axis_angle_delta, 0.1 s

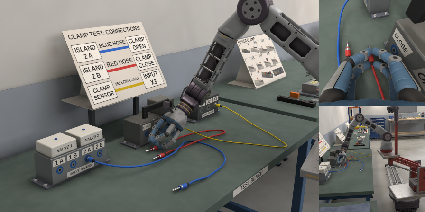R 885 208 27, 33 69 -65, 91 -42 1, 0, tips 18 -5 148, 18 7 149, -18 11 147, -18 -11 147. Base. Camera 185 1427 620, 47 -83 -31, -87 -49 1

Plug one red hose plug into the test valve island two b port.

position: 0.0 0.0 -0.1; rotation: -0.66 0.08 0.75 0.1; thumb: 0.0 1.8 -1.0; index: 0.0 -2.6 -1.5; middle: 0.0 -2.4 -1.2; ring: 0.0 2.4 -1.2
base: 0.0 0.0 0.0
